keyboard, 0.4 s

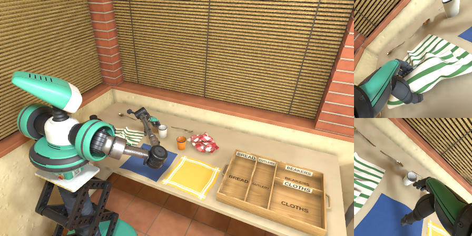R -192 949 1349, 0 100 1, 44 -1 90, 96, tips 15 -10 123, 21 104 125, 4 104 126, -13 105 122, -28 103 103. L -492 1053 1413, 0 100 0, -40 0 -92, 64, tips 15 -4 124, 21 -84 125, 4 -83 125, -13 -80 122, -28 -79 109. Base. Camera 1915, -1 54 84, 100 1 0

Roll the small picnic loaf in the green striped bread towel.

R> x1 L> a6 f23 s16 e2 x15
